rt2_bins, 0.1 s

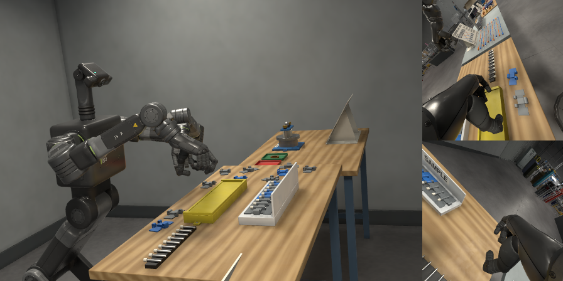R 601 -400 231, 0 0 -100, 99 17 0, 26, tips 16 18 107, 16 74 108, 6 44 75, -10 40 66, -21 39 60. L 409 -72 155, 0 0 -100, -25 97 0, 36, tips 16 -10 118, 16 -80 113, 6 -43 75, -10 -40 66, -22 -39 60. Base. Camera 1077 -1671 580, -31 93 -18, 95 30 -11

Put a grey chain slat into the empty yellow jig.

0 128 128 128 128 128 128 192 128 129 124 127 131 130 128 127 129 128 128 128 128 127 129 122 123 108 127 128 107 184 129 125 127 128 125 127 128 128 128 128 128 128 128 128 128 128 128 128
